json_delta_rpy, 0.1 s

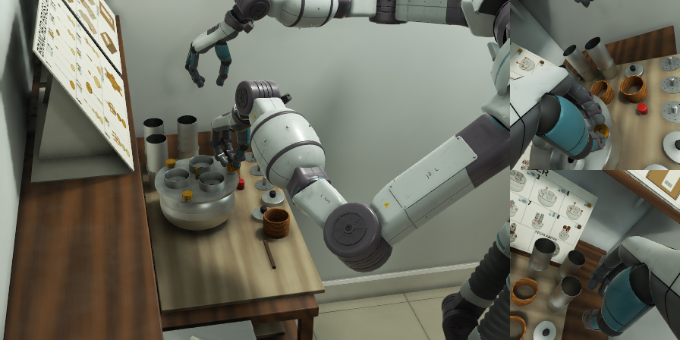R 800 -325 276, -1 0 -100, 100 6 -1, 32, tips 21 31 153, 34 84 155, 9 84 154. L 704 -77 169, -2 0 -100, -79 61 1, 11, tips 22 -42 153, 34 -75 155, 9 -73 155. Base. Camera 451 1608 1174, 10 -85 -52, -99 -12 1

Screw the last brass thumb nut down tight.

{"left": {"position": {"x": -0.5, "y": -0.6, "z": -0.8}, "rotation": {"roll": -0.1, "pitch": 0.1, "yaw": 11.8}}}
